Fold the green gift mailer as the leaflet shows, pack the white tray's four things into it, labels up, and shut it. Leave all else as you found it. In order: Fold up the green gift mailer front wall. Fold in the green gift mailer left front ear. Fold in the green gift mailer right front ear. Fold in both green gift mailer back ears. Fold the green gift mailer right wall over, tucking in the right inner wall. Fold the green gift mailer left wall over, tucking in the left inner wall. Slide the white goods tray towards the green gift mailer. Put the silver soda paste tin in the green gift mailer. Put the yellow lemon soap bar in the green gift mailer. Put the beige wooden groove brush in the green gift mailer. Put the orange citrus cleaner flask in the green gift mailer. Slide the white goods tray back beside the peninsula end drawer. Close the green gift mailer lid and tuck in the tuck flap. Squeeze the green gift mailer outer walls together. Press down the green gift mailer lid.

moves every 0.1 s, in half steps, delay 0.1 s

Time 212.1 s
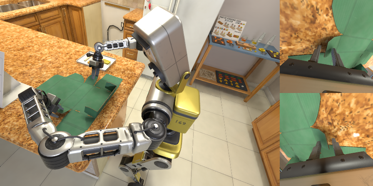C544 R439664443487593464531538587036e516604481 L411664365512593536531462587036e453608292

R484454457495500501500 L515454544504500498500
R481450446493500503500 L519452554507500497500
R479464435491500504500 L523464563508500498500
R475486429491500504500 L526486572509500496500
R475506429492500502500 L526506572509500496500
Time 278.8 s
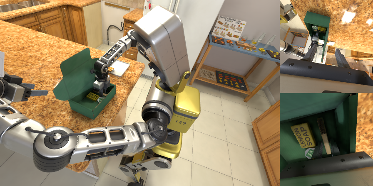C544 R460668410500600500539500592025e501591465 L411608351530565570408500540060e459589285

hold
R500494500
R503456499
R504412498
R507390497
R510394506500500500538e528452503
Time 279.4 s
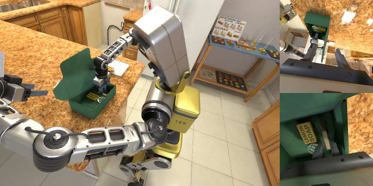C544 R460659409500600500539500592024e503587465 L411608351530564570408500540060e459589285

R521426539e546468528
R534462575e564492553
R542488596e574512566
R544498601e580520565
R544502601e583526560
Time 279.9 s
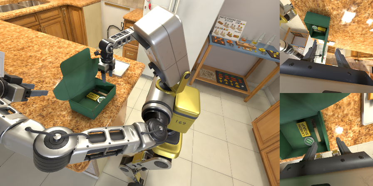C544 R467642423499600500540501592062e517582475 L411608351530564570408500540060e459589285

R542504603e584530551
R533506604e580530542
R519510603
R491518600501502498500
R462530594
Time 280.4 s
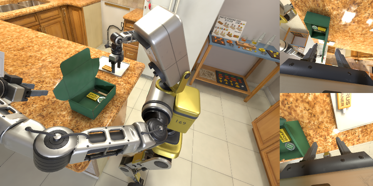C544 R477644450499600499539501592062e539590488 L411608351530564570408500540060e459589285

R445536591
R440536587
R438534586
R442532580502502501500
R463522550
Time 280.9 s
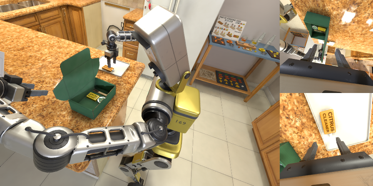C544 R464652475501600499540501592062e534595488 L411608351530565570408500540060e459589285

hold
R496500500
hold
hold
hold
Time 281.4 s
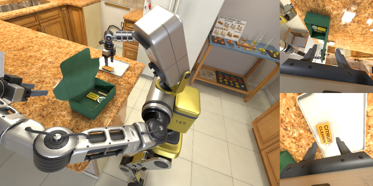C544 R459655481500600500541500591062e531596487 L411608351530565570408500540060e459589285

R498498499
R497498498
hold
hold
hold
R500538500e497506501
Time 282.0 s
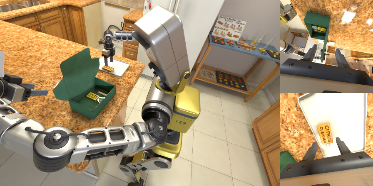C544 R459655481500600500541500591062e530596487 L411608351530565570408500540060e459589285

R500570500e495516501
R502568501
R500544500
R500522500
hold
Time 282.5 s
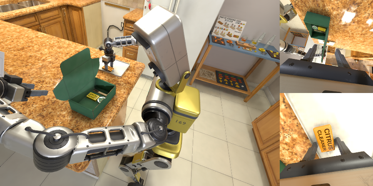C544 R459668481500600500541500591062e529600487 L411608351530565570408500540060e459589285

hold
R500500500500500500480
hold
hold
hold
R500494500
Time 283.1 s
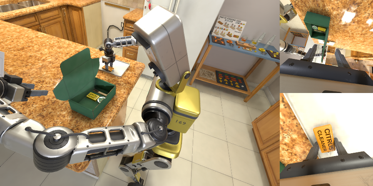C544 R459668481500600500541500591049e529600488 L411608351530565570408500540060e459589285

R501456498500500500504
R504416493
R521414469
R541434441
R553454425e536478506
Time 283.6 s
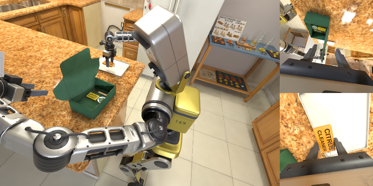C544 R462653476500600500541500591049e532596488 L411608351530564570408500540060e459589285

R558464416498498499500
R558470413
R552472410
R529480406
R503488399e454468476
